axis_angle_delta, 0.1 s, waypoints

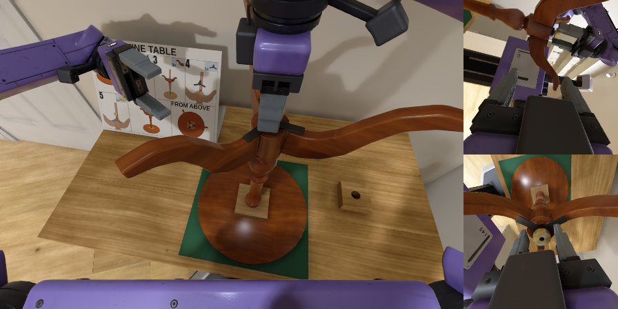R 342 -54 406, -1 -3 -100, 99 -16 0, 47. L 421 135 362, -66 -75 2, 8 -5 100, 80. Base. Head 0 58. Camera 119 0 639, 53 0 -85, 0 -100 0

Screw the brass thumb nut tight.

right position: -0.1 -0.1 0.0; rotation: 0.01 0.01 1.00 60.5
left position: 0.1 -0.1 0.0; rotation: 1.00 -0.07 -0.04 0.3
base: 0.0 0.0 0.0
head: -0.7 -0.4
